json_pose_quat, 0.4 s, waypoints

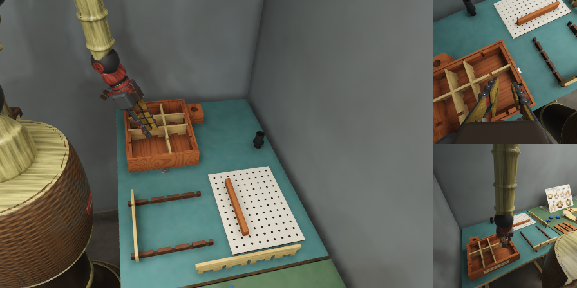R 366 284 1007, 40 -8 -91, -29 -96 -4, 30. Base. Camera 432 -581 1743, 15 72 -68, 99 -14 8
{"arm": {"position": [0.366, 0.284, 1.007], "rotation": [0.011, 0.967, -0.146, 0.207], "gripper": 0.030}, "base": [0.000, 0.000, 0.000]}

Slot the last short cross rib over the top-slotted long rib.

{"arm": {"position": [0.347, 0.162, 1.005], "rotation": [0.080, 0.898, -0.390, 0.186]}}
